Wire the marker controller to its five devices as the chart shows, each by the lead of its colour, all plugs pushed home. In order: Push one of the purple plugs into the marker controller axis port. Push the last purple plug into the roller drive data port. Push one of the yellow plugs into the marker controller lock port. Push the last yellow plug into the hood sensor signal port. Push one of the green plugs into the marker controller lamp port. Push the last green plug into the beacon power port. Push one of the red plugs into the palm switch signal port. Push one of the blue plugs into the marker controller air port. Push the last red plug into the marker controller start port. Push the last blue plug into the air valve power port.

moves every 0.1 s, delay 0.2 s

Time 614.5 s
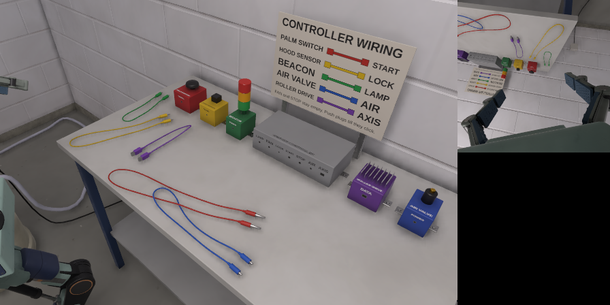C540 R359615452563552557423539550138e364537353

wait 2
R502501499500502501500
R506502497500505503500
R510503496501509505500
R513504494501513507500
R515506491501517510500
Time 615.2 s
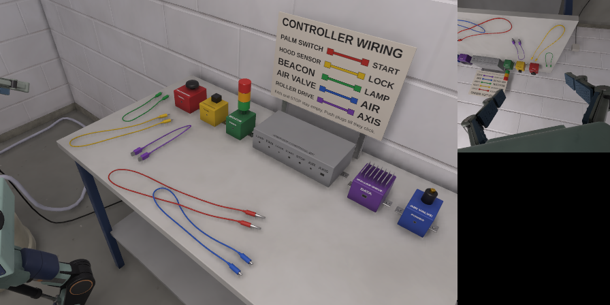C540 R362616451565555553425535556138e364537353

R516508489502520511500
R518508486502523512500
R518509484502527514500
R518509482503531515500
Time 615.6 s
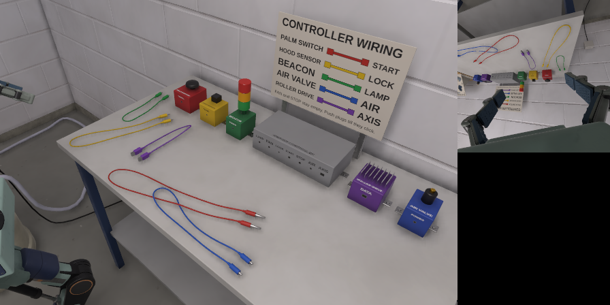C540 R369619446568565534440522577138e362537354

R515509481504534516500
R512508480504537516500
R509507480505541517500
R506505483505544517500
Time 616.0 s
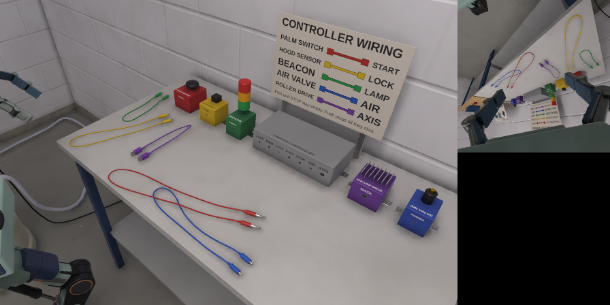C540 R376623438560580504483507598138e359536357

R503502487506545518500e499499511
R499498491506549518500
R498493497506551519500
R499487505507552519500
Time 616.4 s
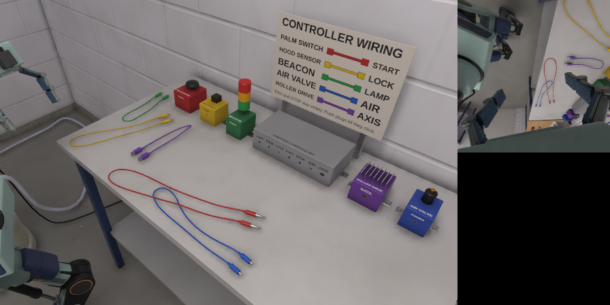C540 R377624431528594480550504586138e357535361

R502481512507553519500
R507474519507554519500
R515467525508554520500
R524459528510553521500
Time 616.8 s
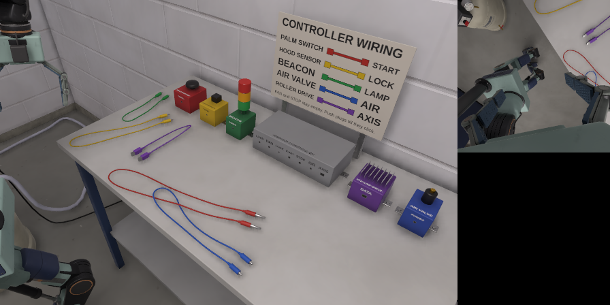C540 R378616436483597485595521524138e357535367

R536451529510554521500
R543455528505553519500
R539477523495546514500
R529502519485538509500
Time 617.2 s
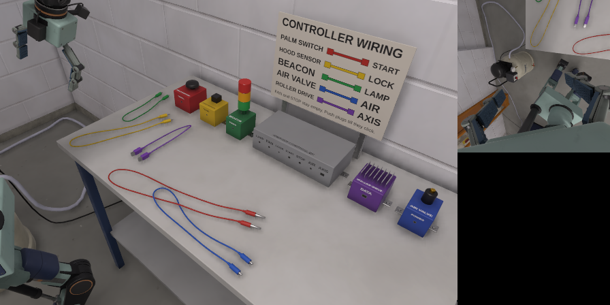C540 R392596449456587523573549453138e358535373

R521516518479535507500
R519520516478534505500e505508538
R520521514478534504500e505510538
R519522515478534504500e507511537
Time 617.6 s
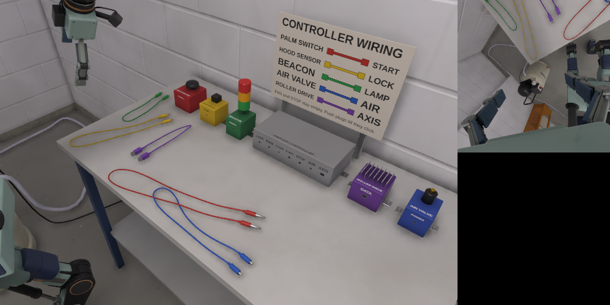C540 R403600456459589522529535411138e361538389

R520523513479534503500e509512534
R519525512479534502500e509514533
R519526511479535501500e509516532
R519526510480534500500e509517530
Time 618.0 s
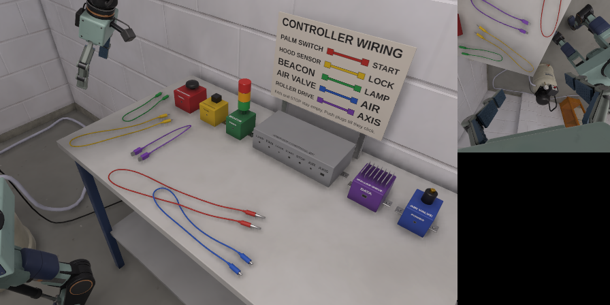C540 R412610463464592511477503403138e365544405

R517526509481532499500e509519529
R516526508482532499500e509520527
R516526507482531498500e509520525
R516528505482531497500e510521524
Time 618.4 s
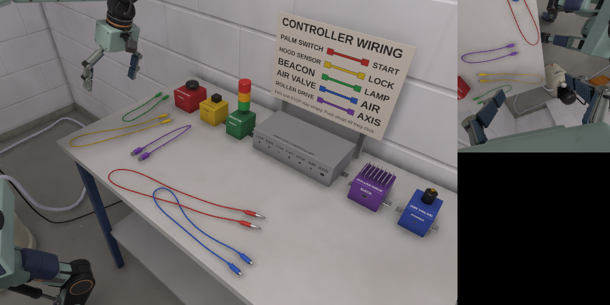C540 R420621467467594500433477429138e370553419

R514528505484529496500e509521522
R513526504485528496500e508521520
R512526503485527495500e509521520
R512527502485525495500e508521518
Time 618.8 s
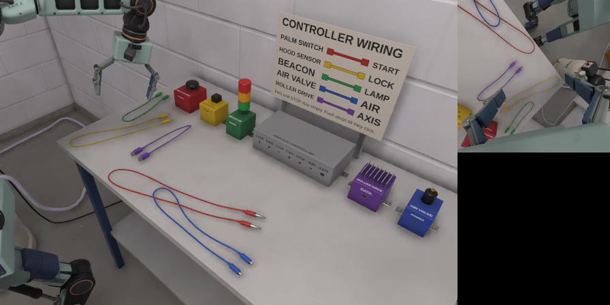C540 R426633469469595490409467474138e374562429

R510525501486523495500e508521516
R510524500487522495500e508521514
R509524500488521494500e507519512
R508522500489519494500
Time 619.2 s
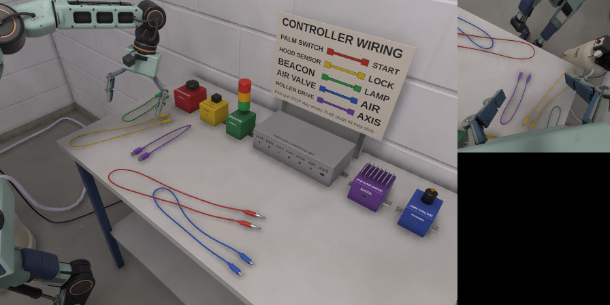C540 R431645470470593480405473515138e378572437

R506520499490517495500
R506519499491516495500
R505517499492514496500
R504515498493512496500
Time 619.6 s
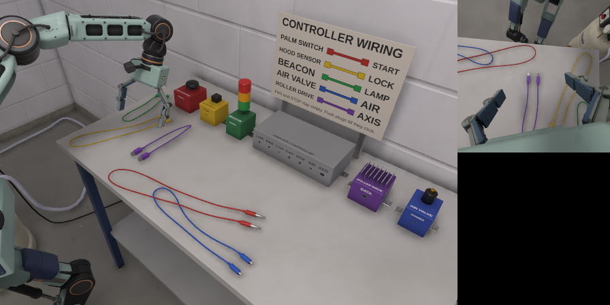C540 R434654470471592473412486544138e381580442

R504513498494510496500
R503512499494509497500
R502510499495507497500e505507502
R502507499497505498500
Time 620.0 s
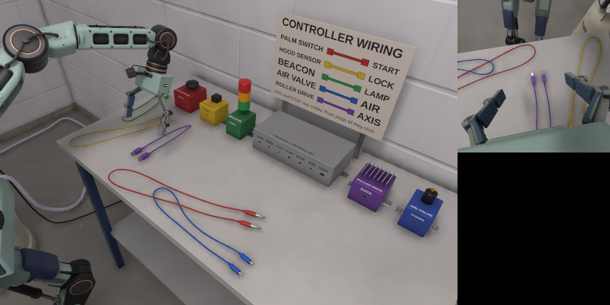C540 R436660469471590468420496560138e383586444

R501504499498504498500
hold
hold
hold
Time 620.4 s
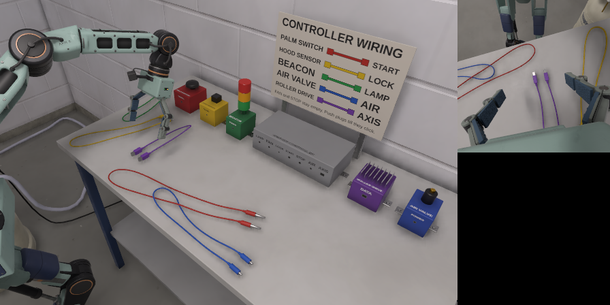C540 R436662469472590466424500564138e383588444

R500504499500500500460
R499509499500501500460
R499513499500501500460
R499516499500501500460
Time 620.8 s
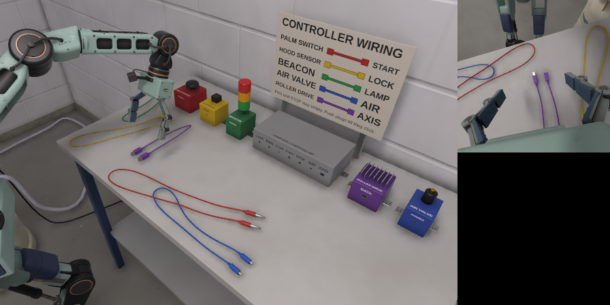C540 R436664468472590467424500565132e383588445

R498518498500502500460
R499517498500502500460
R499517498500501500460
R499517498500501500460
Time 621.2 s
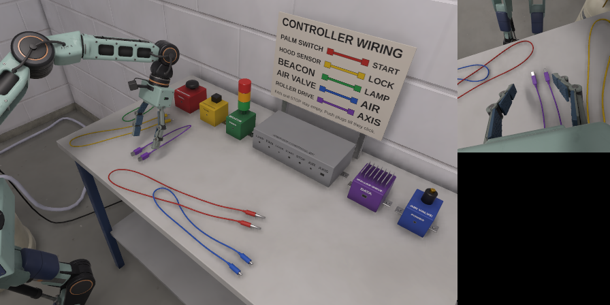C540 R435671468471590467425500567077e383590446

R499518499500501500466
R500518499
R500516499
R500513500
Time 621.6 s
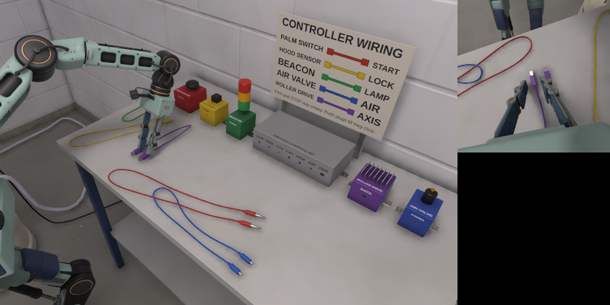C540 R435679467470590467426500568029e383593447

R500507500
R500504500
hold
hold
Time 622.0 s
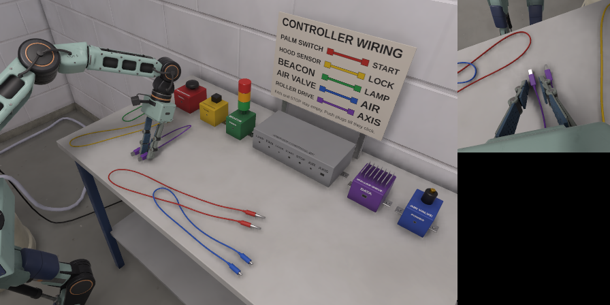C540 R435682467470590468426500568029e384595447

hold
R500501500500500500490
R500500500500500500490
R500500500500500499490
R500500500500500499481
hold
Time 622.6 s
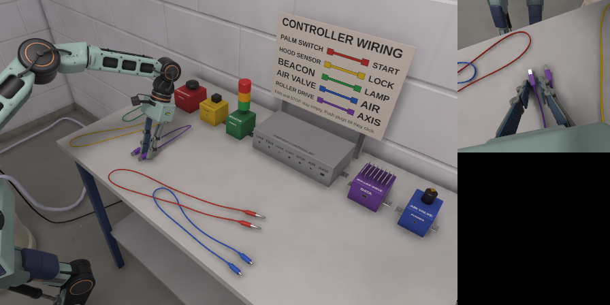C540 R435683467470590468426500568018e383594447

hold
R500495500
R500489500500498500500
R501484500499493500500
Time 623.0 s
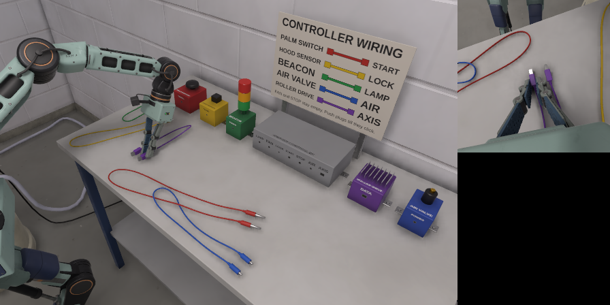C540 R435682467471590468426500568012e383594447

R502482500499488500500
R504483501499482499500
R505485500498478498500
R505487501498476498500
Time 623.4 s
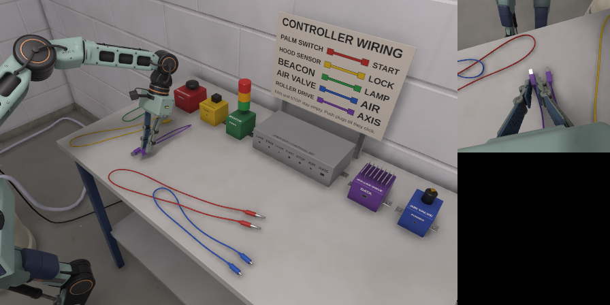C540 R436675467476590464418501557012e381591447

R507487500498475498500e481494504
R508488500498475498500
R508489500499475498500
R509490500499475498500
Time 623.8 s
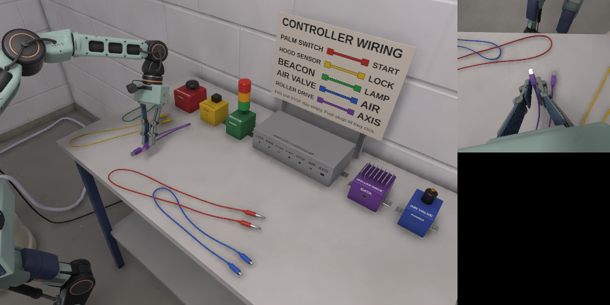C540 R439669467493589456403505524012e373588448

R510490500499475497500
R511491500499476497500
R512491500500475497500
R513491499500475498500
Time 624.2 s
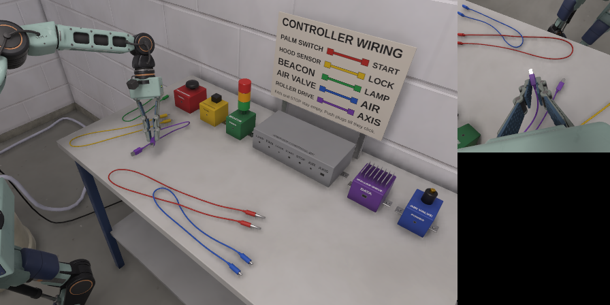C540 R443665467513589456401508486012e365581446

R514491499500476498500
R516491500501476497500
R517491500501477497500
R515492499500482498500
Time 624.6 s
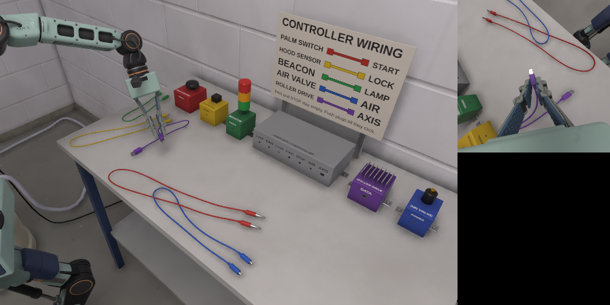C540 R449662467531588465414511451012e359572441

R511494500500488499500
R507496500501493499500
R504497500501496500500
R502499500500498500500
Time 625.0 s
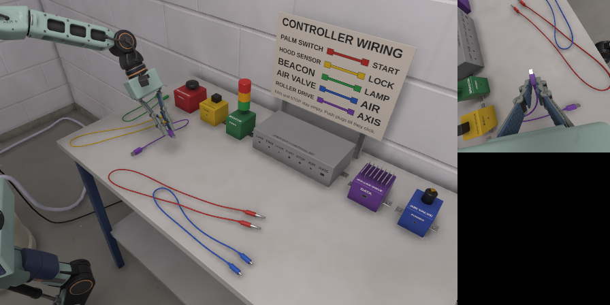C540 R455658467541587474428514431012e359567437

hold
R500500500
hold
hold
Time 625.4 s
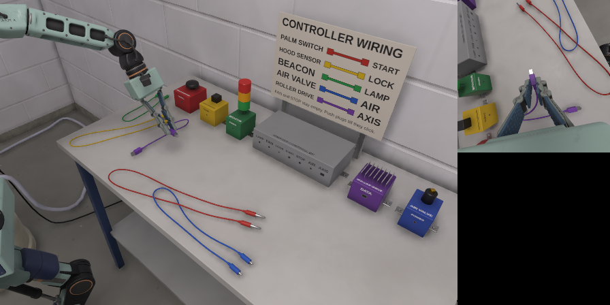C540 R455658467542587476430514430012e359567437

B500499501
B501496502
B502493503
B503491504
B504489505
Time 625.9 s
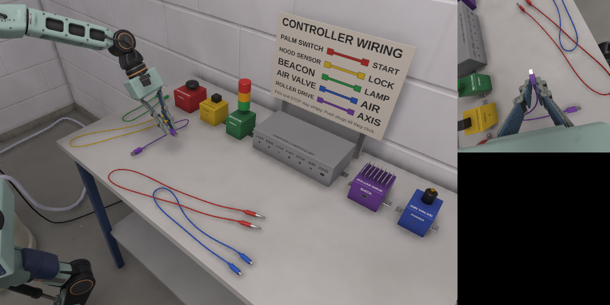C540 R456658467542587476431514429012e359567436

B505486506
B505483507
B506481508
B506479509
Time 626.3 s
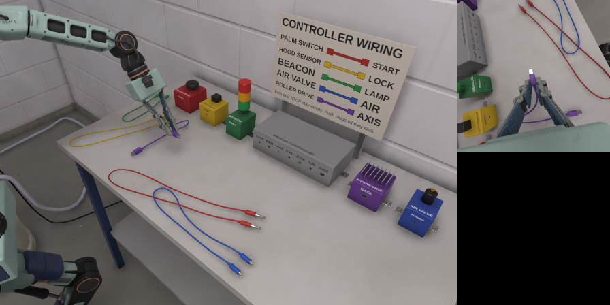C540 R458658465543587476432514428012e362567432

B507477511
B508474512
B509472512
B510471512
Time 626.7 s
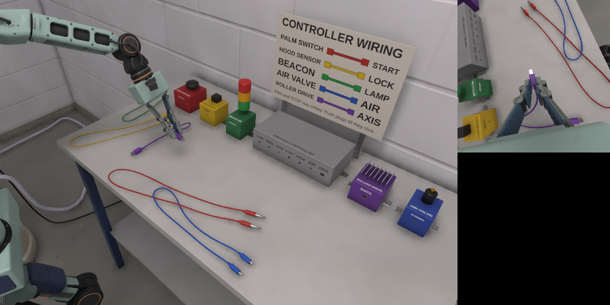C540 R462658460543587478434514426012e368567424

B510469514
B510468515
B511466515
B512465515
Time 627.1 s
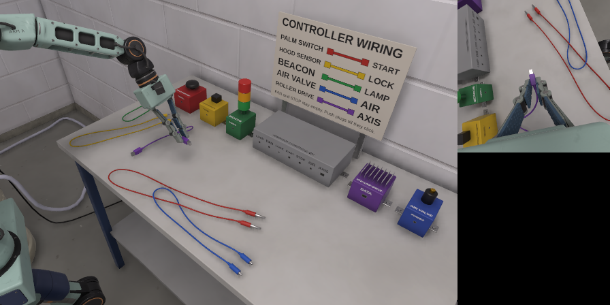C540 R468658455544587480437514424012e375567415

B512464516
B511463517
B512462517
B513462517
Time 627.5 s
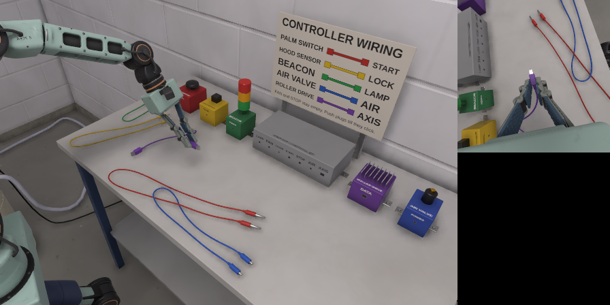C540 R475658449545587482441514421012e384567404

B513461517
B512460518
B512461517
B513461517
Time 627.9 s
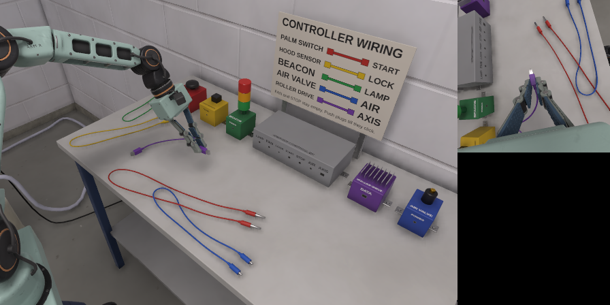C540 R483658443546587484445514418012e395567394

B513461518
B513461518
B512462517
B512463516
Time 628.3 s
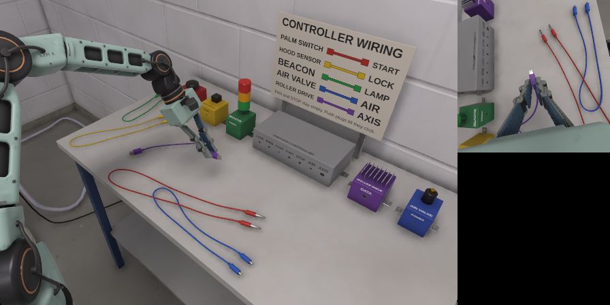C540 R491658437547587487449514415012e406567383

B512464516
B511464516
B511466515
B511467515
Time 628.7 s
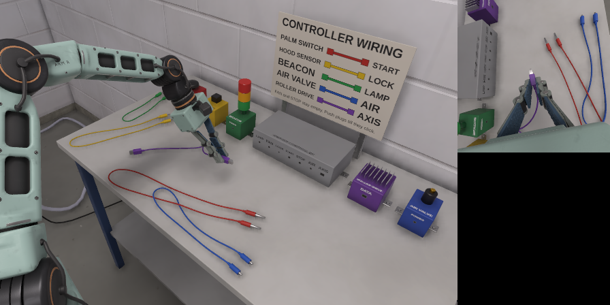C540 R499658433547587489454514412012e417567374

B510469514
B509471513
B508473512
B508475511
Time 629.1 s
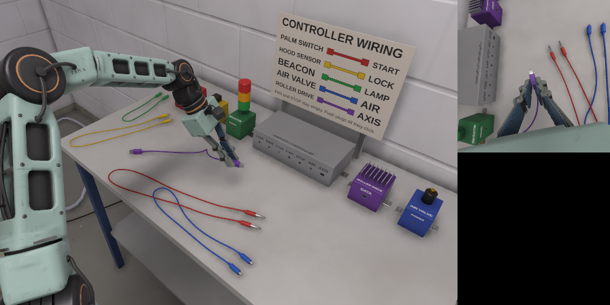C540 R506658428548587491458514410012e426567367

B508477510
B507479509
B506481509
B505483508
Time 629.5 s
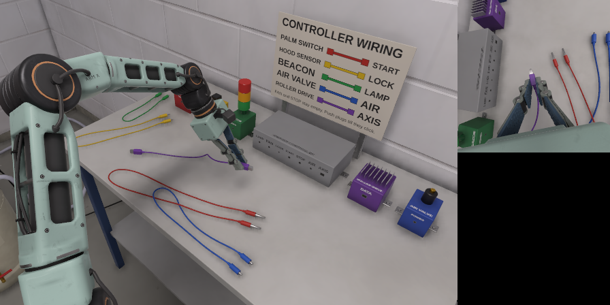C540 R512658426548587493461514409012e434567362

B504486506
B503489505
B503491504
B502493503
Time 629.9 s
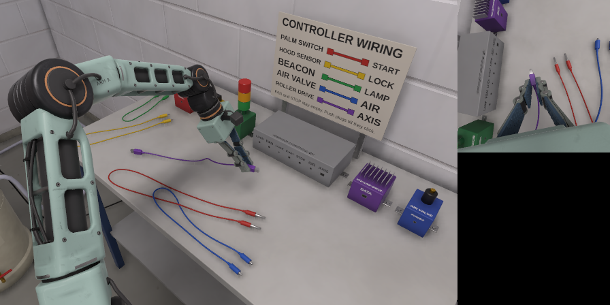C540 R516658424548587494463514408012e438567358

B501496502
hold
hold
hold
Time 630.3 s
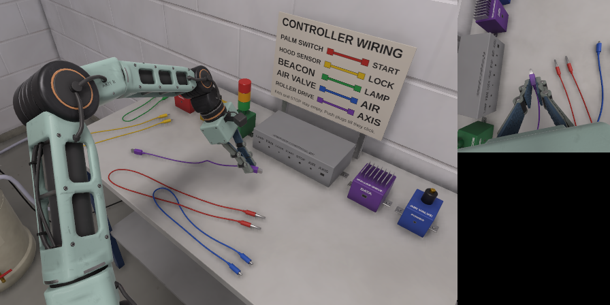C540 R517658423548587494464514408012e440566357

R502500499
R510499496503498502500
R521499491506495505500
R533498484511490508500
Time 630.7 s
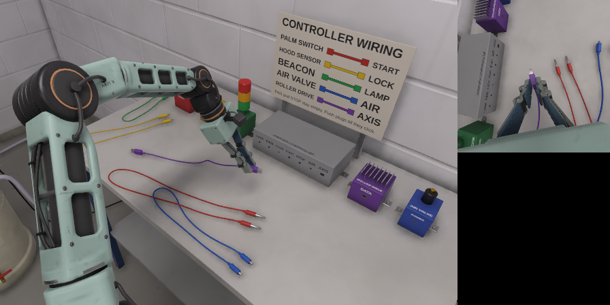C540 R517658423548588495464514408012e441565357

R540498480515486509500
R538498480517484507500
R532498483518484505500
R524498487516486503500e545480462
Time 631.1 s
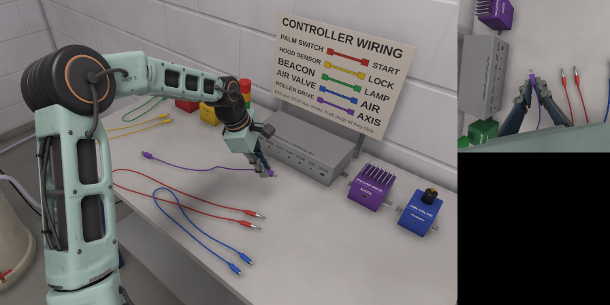C540 R532658416537591518477528407012e459551343

R519499490512489502500e537489470
R515500493510490502500e535494474
R515500493510490502500e535496475
R515500493511490501500e536499475
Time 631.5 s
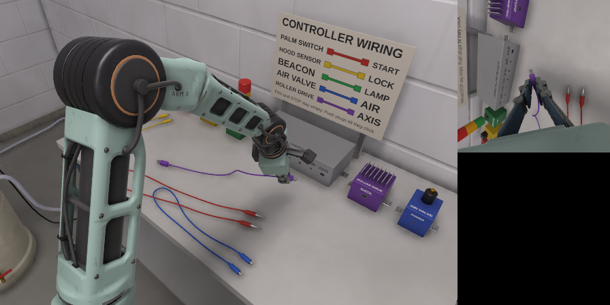C540 R542657411527586543493547412012e477545329

R514501493512490502500e535502477
R516501494512489502500
R518501494514488502500
R522502494517486503500
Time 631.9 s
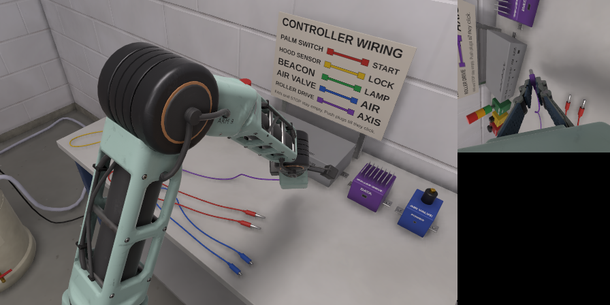C540 R549657408517578560504560420012e492545320

R525502494521484504500
R528503495523483506500e561536487
R528504496522484507500
R528505496521485508500
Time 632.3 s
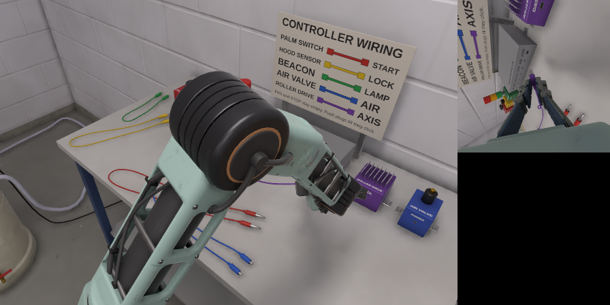C540 R559658406498559580516580442012e514556314

R529507499521486510500
R530509502520487513500
R528510504518490513500
R521509504513494510500
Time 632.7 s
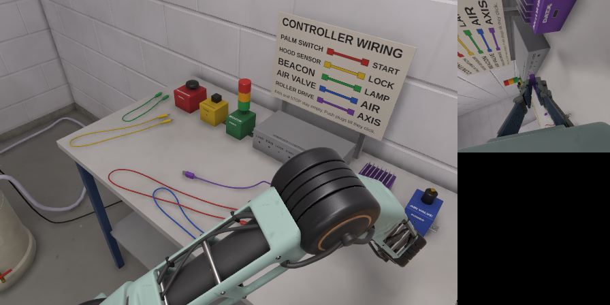C540 R572659405472530591513595473012e538583312

R514507504508496507500
R508505503504498504500
R504503503502500502500
R502501502
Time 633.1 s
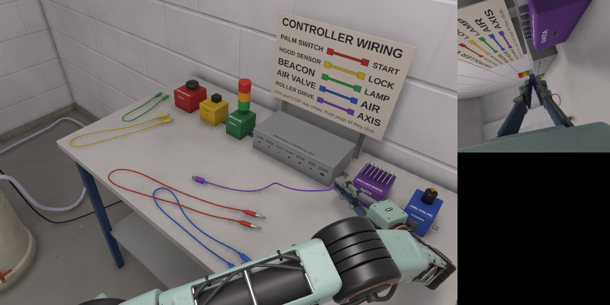C540 R581662407460509591501600490012e546604312

hold
R500501500
hold
hold
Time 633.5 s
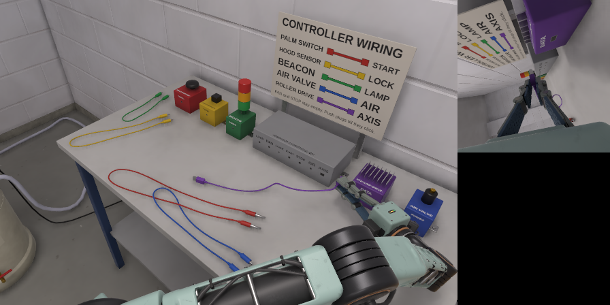C540 R582663407460508591500600491012e546605312

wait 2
R493510510
R485520520
R482523523
R485520519500500500500
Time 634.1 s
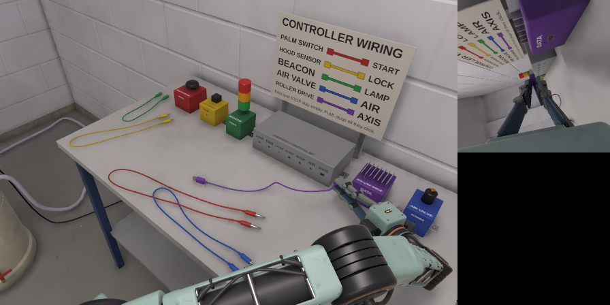C540 R578667412460508591500600491012e546607315

R488517516
R490515514
R492510510
R495506506
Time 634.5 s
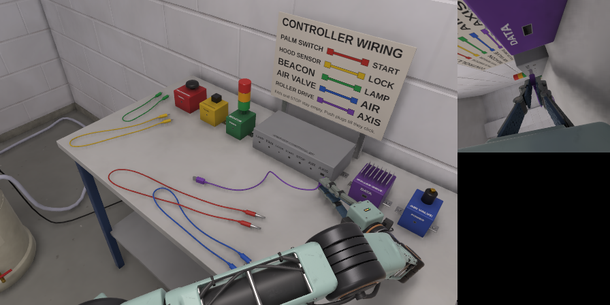C540 R573675419460508591500600492012e546612319

R498503507
R501502509
R501502510
R502502509
